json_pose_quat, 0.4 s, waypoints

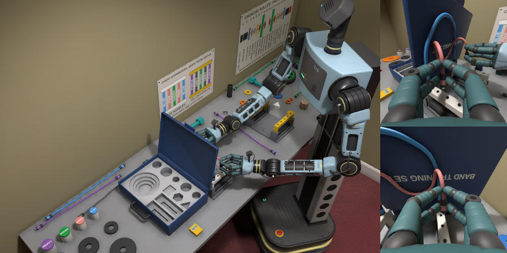R 605 -35 176, 91 41 -8, 41 -91 3, 0, tips 18 -9 132, 19 7 132, -19 12 129, -19 -12 129. L 513 106 175, 93 -37 -4, -37 -93 -2, 1, tips 19 6 132, 19 -11 132, -19 -13 131, -19 11 130. Base. Camera 889 1167 1447, -15 -71 -68, -98 21 0
{"right": {"position": [0.605, -0.035, 0.176], "rotation": [0.131, -0.716, -0.163, -0.666], "gripper": 0.000, "thumb": [0.018, -0.009, 0.132], "index": [0.019, 0.007, 0.132], "middle": [-0.019, 0.012, 0.129], "ring": [-0.019, -0.012, 0.129]}, "left": {"position": [0.513, 0.106, 0.175], "rotation": [0.123, 0.708, -0.140, 0.681], "gripper": 0.001, "thumb": [0.019, 0.006, 0.132], "index": [0.019, -0.011, 0.132], "middle": [-0.019, -0.013, 0.131], "ring": [-0.019, 0.011, 0.130]}, "base": [0.000, 0.000, 0.000]}

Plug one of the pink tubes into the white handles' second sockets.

{"right": {"position": [0.618, -0.021, 0.158], "rotation": [0.138, -0.705, -0.143, -0.681], "thumb": [0.019, 0.020, 0.113], "index": [0.019, -0.031, 0.101], "middle": [-0.019, -0.021, 0.107], "ring": [-0.019, 0.021, 0.107]}, "left": {"position": [0.527, 0.115, 0.157], "rotation": [0.115, 0.697, -0.124, 0.697], "gripper": 0.000, "thumb": [0.019, -0.022, 0.113], "index": [0.019, 0.029, 0.102], "middle": [-0.019, 0.026, 0.104], "ring": [-0.019, -0.026, 0.104]}}
